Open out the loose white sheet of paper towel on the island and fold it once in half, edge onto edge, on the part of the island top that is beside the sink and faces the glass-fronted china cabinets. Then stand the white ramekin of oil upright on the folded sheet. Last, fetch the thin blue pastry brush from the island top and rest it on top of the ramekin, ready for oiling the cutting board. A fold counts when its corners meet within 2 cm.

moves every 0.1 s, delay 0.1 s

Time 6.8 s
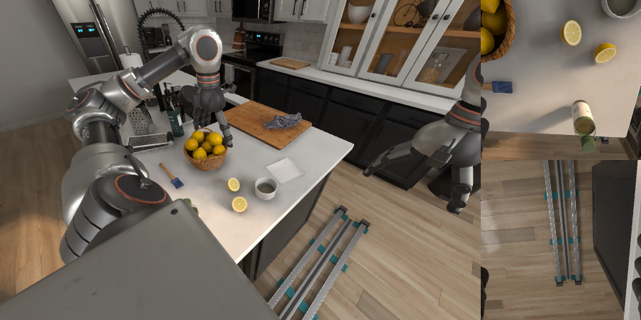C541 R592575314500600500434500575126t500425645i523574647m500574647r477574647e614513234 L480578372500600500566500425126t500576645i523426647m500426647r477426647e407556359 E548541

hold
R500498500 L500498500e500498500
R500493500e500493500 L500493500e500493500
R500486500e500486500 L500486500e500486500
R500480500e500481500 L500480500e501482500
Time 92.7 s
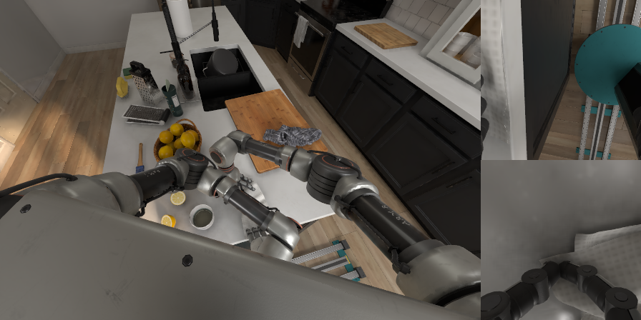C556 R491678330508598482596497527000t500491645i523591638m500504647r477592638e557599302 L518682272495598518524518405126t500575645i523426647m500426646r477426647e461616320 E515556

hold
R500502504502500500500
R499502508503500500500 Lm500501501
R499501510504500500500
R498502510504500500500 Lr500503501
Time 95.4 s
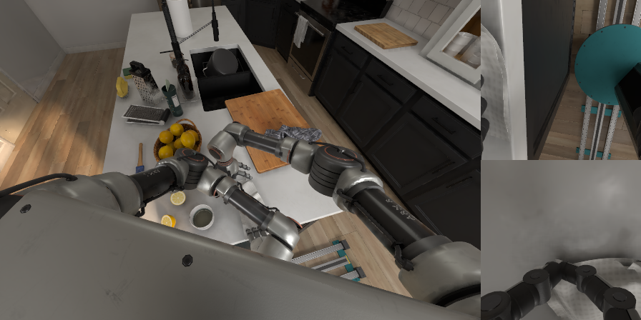C556 R490672342507600502596493526000t500493644i523592638m500503647r477587641e559592306 L518682272495598518524518405126t500576645i523426647m500426646r477426647e461616320 E515556

R518477504499500502500t500483501i500509492m500519500r500515489 L500495500
R523474506499500503500t500482501i500508493m500521501r500512490 L500488501m500502501e503489509
R525473506499500503500 L499482501i500500501m500499500r500501500e508481513
R524474505499500503500 L496480500499501500500i500498499m500498500r500498499e506483512
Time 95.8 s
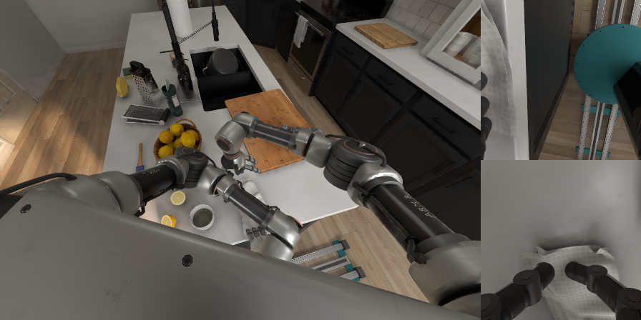C556 R498661344503600502596497526022t500479645i523601630m500519646r477600631e572588307 L518679272496599516524517404126t500576645i523429648m500428647r477429648e463612323 E515556

R519479504r500504496 L488481500498507500500i500497499e496487513
R514484503499500501500r500504496 L479482500496513500500i500498499m500499500e487486516
R506491502 L470482501495519501500e479482519
L463483501495523501500
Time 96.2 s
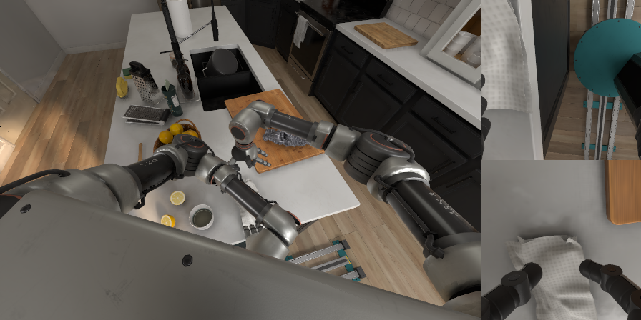C556 R505653345500600501597499526033t500474645i523602629m500524647r477599633e578586308 L512671272498599514514514402126t500576645i523427647m500426647r477427647e460607328 E515556

L460484501494524501500
R500501500r500504496 L460485501494524501500
L461485502494525501500
L463486504494525501500e464473516
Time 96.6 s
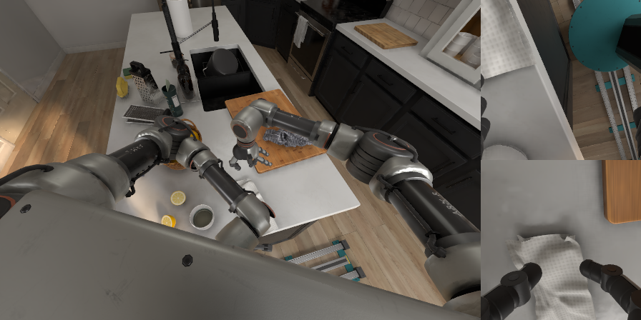C556 R506653345500600500597499526033t500474645i523602629m500525647r477598633e579585308 L496664272501600506479506403126t500575645i523426647m500426647r477427647e448598337 E515556

Rr500504496 L466489510495525501500e460475512
L469493515496525502500e462471511
L474496521497525502500
L478498526498525502500
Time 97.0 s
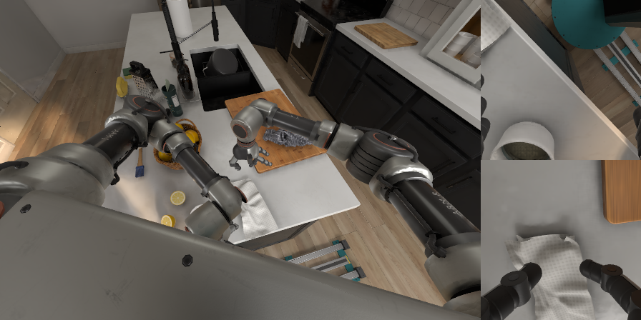C556 R506653345500600500597499526033t500474645i523602629m500525647r477598633e579585308 L481659276501600499443499418126t500575645i523426647m500426647r477427647e432585343 E515556

Rr500504496 L479500529499526502500
L480501531499526501500
L480501531499525501500
L481501529499524501500e472475496
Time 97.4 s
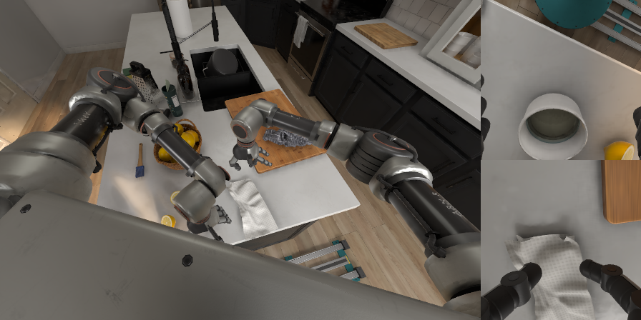C556 R506653345500600500597499526033t500474645i523602629m500525647r477598633e579586308 L472659288498600497416497445126t500575645i523426647m500426647r477427647e419569345 E515556

Rr500504496 L485501523499520501500e473488493
L489501517500514501500e477498492
L494500509500508501500e486501495
Le496500499
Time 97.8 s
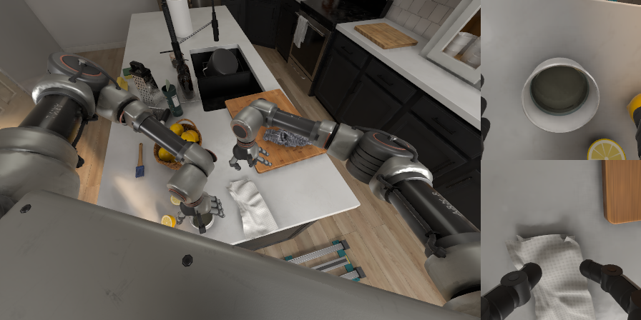C556 R506653345500600500597499526033t500474645i523602629m500525647r477598634e579585307 L465659299496600497404495472126t500575645i523426647m500426647r477427647e408562343 E515556

Rr500504496
hold
R502500501 L501501500t500497500i500503500m500503500r500502500
R508498503 L508501502500499500500t500492500i500508500m500508500r500508500
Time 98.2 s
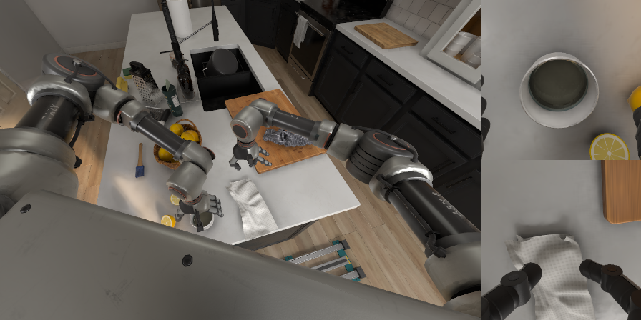C556 R506653345500600500597499526033t500474645i523602629m500525647r477597634e579585308 L464659299495600497403495474126t500575645i523426647m500426647r477427647e407562343 E515556

R517495506r500504497 L517502504501498500500t500488500i500511500m500511500r500511500
R526493509 L526502506501497501500t500490499i500510499m500510499r500510499
R532492511 L532502508500497501500t500492499i500510499m500510499r500510499
R533492511500499501500r500504496 L533503509500497500500t500493500i500509500m500509500r500504500
